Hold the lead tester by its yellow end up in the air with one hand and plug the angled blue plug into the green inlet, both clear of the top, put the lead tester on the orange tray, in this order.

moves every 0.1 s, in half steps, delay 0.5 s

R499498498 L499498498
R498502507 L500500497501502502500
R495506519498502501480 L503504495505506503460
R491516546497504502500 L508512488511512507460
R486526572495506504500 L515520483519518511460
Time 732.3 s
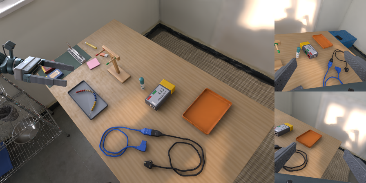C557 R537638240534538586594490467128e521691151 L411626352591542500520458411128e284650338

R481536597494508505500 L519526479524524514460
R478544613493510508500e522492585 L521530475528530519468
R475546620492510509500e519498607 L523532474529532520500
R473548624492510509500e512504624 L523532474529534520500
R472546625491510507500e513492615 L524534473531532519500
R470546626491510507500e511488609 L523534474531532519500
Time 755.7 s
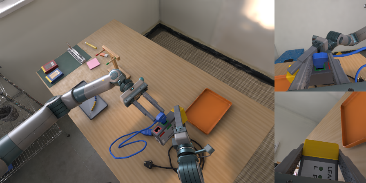C557 R521683331499529596528592472082e527686185 L498663319569511428428498431041e372673341

R496490501 L501512494
L501514494
R496488501498502507500 L502516493501500504500
R496486501 L502516493
R494484502496504508500 L502518493504500505500
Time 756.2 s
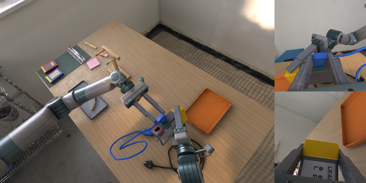C557 R521683331500529596528592472082e527686185 L499665318569511428428498431041e373673340

R494484502496504508500 L502516493504500505500
R494482502 L502518493
R495480504498504510500 L502520493505500506500
R494478505496504511500e504490517 L501520492
R494476505494504512500e503488520 L502522490506500508500
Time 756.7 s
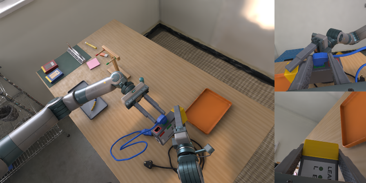C557 R521683331500530595527592472082e527686185 L499666318569511428428498431041e373674340

R494474505494506515500e505488522 L502524490507500509500
R495474507493508516500 L502526490509500511500
R495474507493508516500 L502526490510500512500
R493472508493508516500 L502526490510500512500
L503526488
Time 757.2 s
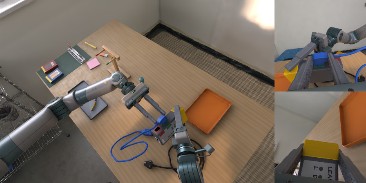C557 R521683331500530595526592471082e527686185 L499667318569512428428498431041e373674340

L503526488506500511500
hold
hold
hold
hold
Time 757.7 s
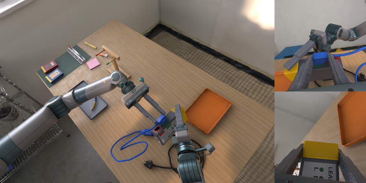C557 R521683331500534594523592467084e528684187 L499667318568516429428498430041e373671341

R492474506496508514500 L504526489506502511500
R492472506495508517500 L504526489508504514500
R492470509494510518500 L506528488510504515500
R492470509494510518500 L504530486511504514500
hold
hold
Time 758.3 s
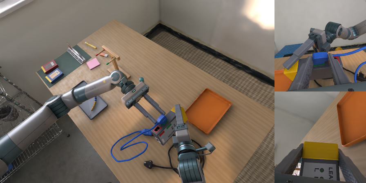C557 R521683331500534594523592467084e528684187 L499667318568518429428498431041e373671341

hold
R491472505496506514500 L504524486503500507500
hold
hold
hold
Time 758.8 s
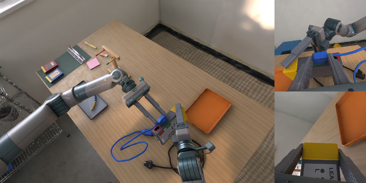C557 R522682332501535593520592465085e528685188 L499668318566523428427497432041e374668342

hold
R493478503498504510500 L502518490504500505500
R494484502498504507500 L499512493502502503500
R496490501498502504500 L499506496
R497496500498500501500 L499498498501502502500
R499498498502496496500 L497494500500502500500
R499502496504494489500 L496490501
R499502496506492485500
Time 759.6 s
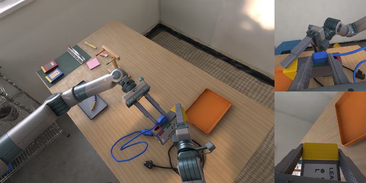C557 R522682332501536593520591465085e528684188 L499668318566523428427497432041e374668342

R500502497506492482500
R499500498 L499494498
R496498498502496493490 L499498498500498500500
R493498498500498497490
R493496498500500500490 L499498498
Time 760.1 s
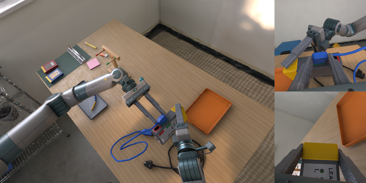C557 R522682332500534594523592467084e528685187 L499668318565523427426497433041e375667342

R494496499
hold
L500500500
hold
hold
hold
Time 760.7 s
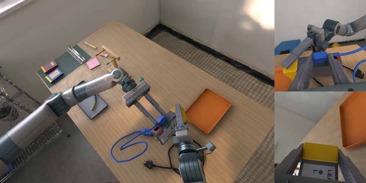C557 R522682332500532595527591469082e528684186 L499668318565524428426497433041e375667342

hold
L499498498500498500512
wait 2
R496498498500500500500 L499500498500500500500
L494498502
L486494514
R497496500 L470486527501500502500
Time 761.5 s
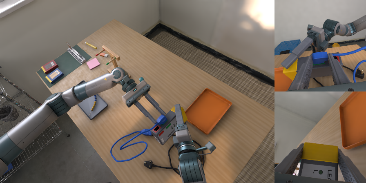C557 R522682332500532595528591470082e528685186 L499668318565524428426497433053e375667342

R500494500497500500500 L453478537507500505500
R502496503495500497500 L442468536513500510500e458450531
R511500507491500492500 L434462527521500517500
R520506515483498485500e517464530 L434456517526500523500
R530510522477498478500e521450542 L438456506528500526500
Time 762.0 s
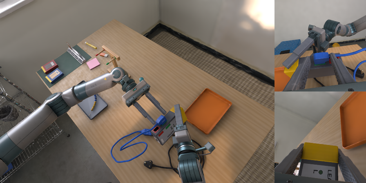C557 R522682332500531595529591470082e528685186 L498668320565524428426497433053e374667343

R537510527470498473500 L447460501527500524500
R542512530468498469500 L458470498522500521500
R542512533467496468500 L472480500514500514500
R540512534467496468500 L483488498
R537512534467496468500
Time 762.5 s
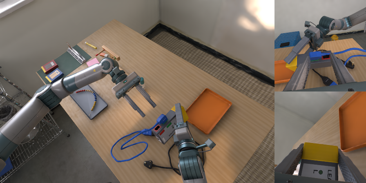C557 R524683333502536593534587465082e529683188 L487662325562537431427498432053e366658348

R536510535467498468500
R534510537467498468500
R536508535468498467500
R537508534467498465500
R542508530467498465500
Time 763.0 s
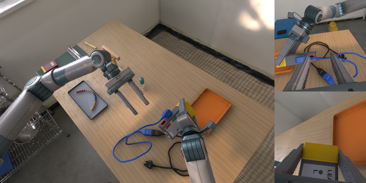C557 R532686340510554584553569450082e532672200 L481657325557552437427497432053e362645352

R548508528465498466500
R557508523465498466500
R565506517468498467500
R570504511469498468500
R567502503474498474500
